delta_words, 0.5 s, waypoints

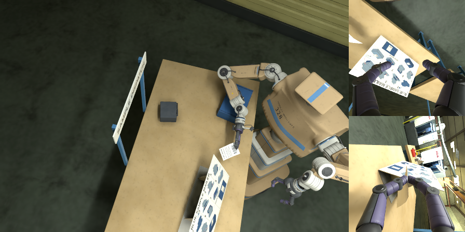R 457 1556 582, -17 18 -97, -36 -93 -11, 0, tips 0 -5 145, 0 6 146. L 581 1374 278, -27 96 -3, 41 8 -91, 64, tips 0 40 141, 0 -40 141. Base. Camera 2525, 5 89 45, 100 -6 0

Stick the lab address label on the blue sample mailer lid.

R down 1 near 1t500525484i500463473 L down 1 near 2 open 1t500501500i500500500 B497499489
